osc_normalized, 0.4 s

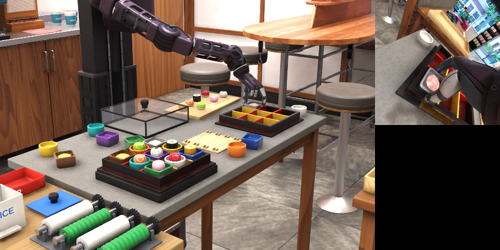R 605 91 49, 0 0 -100, 100 0 0, 62, tips 13 1 105, 20 76 105, 6 76 106, -8 36 47, -18 35 43. Base. Camera 1602 -1562 607, -59 74 -32, 78 62 -1

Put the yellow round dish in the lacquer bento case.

[0.000, 0.003, 0.032, 0.000, 0.000, 0.000, -0.62, 0.000, 0.000, 0.000, 0.000, 0.000, 0.000, 0.000, 0.000, 0.000, 0.001, -0.012, 0.036, -0.003, -0.011, 0.024, 0.000, 0.000, 0.000]
